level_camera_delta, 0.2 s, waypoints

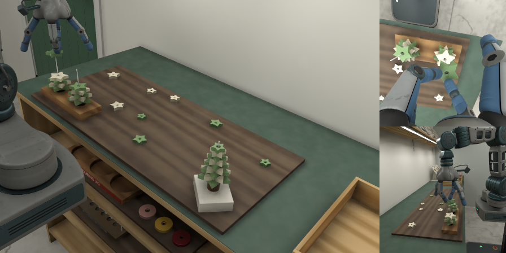R -390 448 1109, 0 100 0, -20 0 98, 12, tips 0 -14 157, 98 0 156, 0 17 158, -98 0 156. Base. Camera 639, 3 54 84, 100 -6 0

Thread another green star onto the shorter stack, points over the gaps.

R500510499500501500488t500518489i500500500m500471482r500500500 B500500500
